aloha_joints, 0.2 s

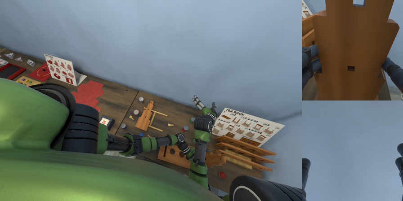R joints -7 -16 126 -45 -54 -47, 565 -217 1149, 94 19 -29, -13 97 20, 126, tips 0 -75 146, 12 74 147, -12 74 147. L joints -59 8 60 89 -66 -12, 230 -344 950, 7 -98 -21, -100 -7 0, 84, tips 0 50 145, 12 -51 147, -12 -51 147. Torso joints 780. Base. Camera 96 21 1770, 48 17 -86, 33 -94 0
[-1.031, 0.148, 1.051, 1.554, -1.150, -0.202, 0.66, 0.000, 0.050, 0.145, 0.012, -0.051, 0.147, -0.012, -0.051, 0.147, -0.119, -0.284, 2.191, -0.781, -0.948, -0.817, 1.00, 0.000, -0.075, 0.146, 0.012, 0.074, 0.147, -0.012, 0.074, 0.147, 0.780, 0.000, 0.000, 0.000]

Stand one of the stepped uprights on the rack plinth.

[-1.032, 0.162, 1.004, 1.569, -1.149, -0.239, 0.55, 0.000, 0.018, 0.141, 0.012, -0.025, 0.145, -0.012, -0.025, 0.145, -0.120, -0.284, 2.191, -0.782, -0.948, -0.816, 1.00, 0.000, -0.075, 0.146, 0.012, 0.074, 0.147, -0.012, 0.074, 0.147, 0.780, 0.000, 0.000, 0.000]
